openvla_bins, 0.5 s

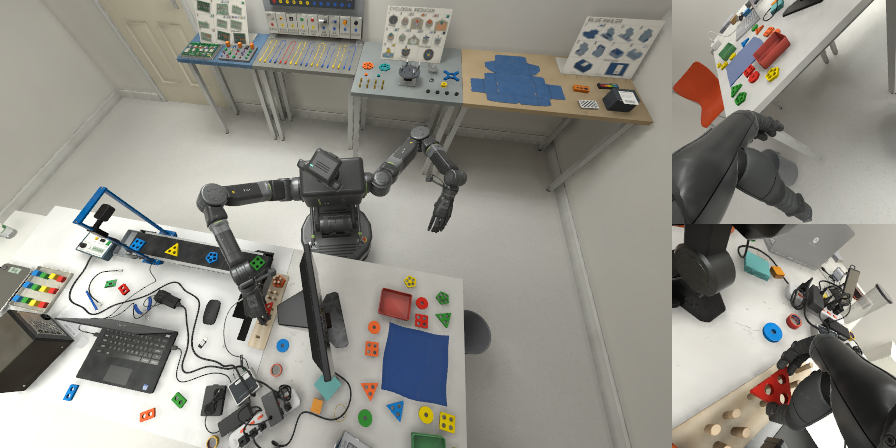R -288 352 1046, 4 47 88, 27 84 -46, 44, tips 15 17 124, 24 76 125, 6 76 125, -10 43 56, -22 42 51. L 467 -24 1229, 4 47 88, 37 -82 43, 96, tips 15 12 123, 21 -106 124, 4 -106 125, -13 -107 122, -28 -104 102. Base. Camera 1163, -3 -47 -88

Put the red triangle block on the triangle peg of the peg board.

127 132 134 128 127 129 77 128 128 128 128 128 128 128 128 128 128 128 128 128 128 128 128 128 128 128 128 128 255 128 128 128 128 128 128 128 128 128 128 128 128 128 128 128 128 128 128
